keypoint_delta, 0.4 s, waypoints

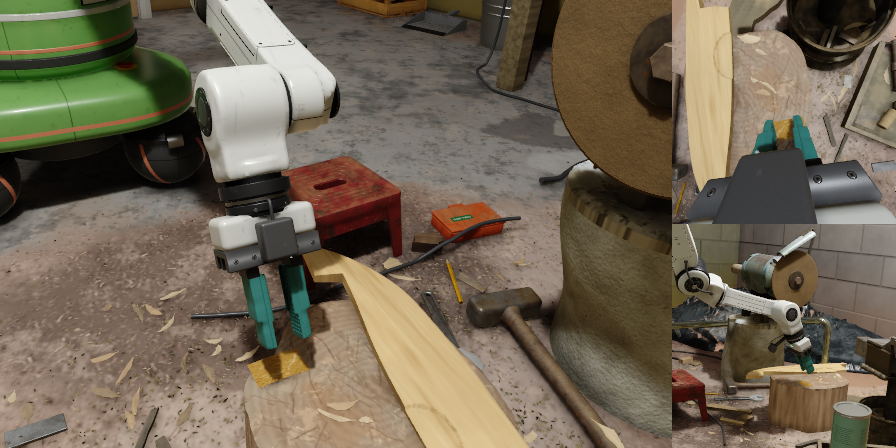R -37 390 417, 22 88 -41, -88 0 -47, 26. Camera 618, 2 53 85, 100 -4 0

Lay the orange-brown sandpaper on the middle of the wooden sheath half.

R497541501
